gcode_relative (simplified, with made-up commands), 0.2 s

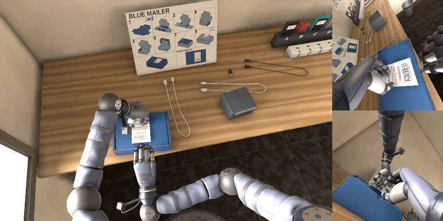R 498 94 907, 87 -26 -42, 43 -4 90, 21, tips 15 29 125, 21 65 125, 4 65 125, -12 66 122, -27 67 109. L 616 68 893, -1 18 -98, -7 98 18, 26, tips 15 -27 125, 21 -68 125, 4 -68 125, -13 -68 122, -27 -70 110. Base. Camera 216 93 1777, 42 -16 -89, -37 -93 -1

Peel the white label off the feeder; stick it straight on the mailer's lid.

T1 G91 G1 X-9.2 Y-7.9 Z-15.0 A-1.3 B-4.3 C0.2 S21.3
T2 G91 G1 X0.8 Y0.9 Z0.0 A0.4 B0.3 C0.2 S30.1
